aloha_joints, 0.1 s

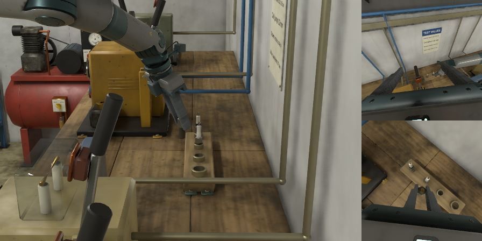R joints 88 4 -117 69 83 -45 -140, 753 74 111, 33 21 -92, 54 -84 0, 25. L joints 90 72 -50 140 74 -78 -122, 547 296 568, 83 -25 -50, -24 -97 8, 128. Torso joints 886. Camera 789 -1267 612, -3 94 -35, 100 3 -1
[1.577, 1.262, -0.873, 2.445, 1.291, -1.359, -2.136, 1.00, 1.544, 0.070, -2.049, 1.205, 1.442, -0.782, -2.443, 0.19, 0.886]

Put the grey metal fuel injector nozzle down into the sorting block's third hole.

[1.576, 1.262, -0.873, 2.443, 1.291, -1.359, -2.138, 1.00, 1.570, 0.130, -2.060, 1.191, 1.444, -0.813, -2.332, 0.00, 0.886]
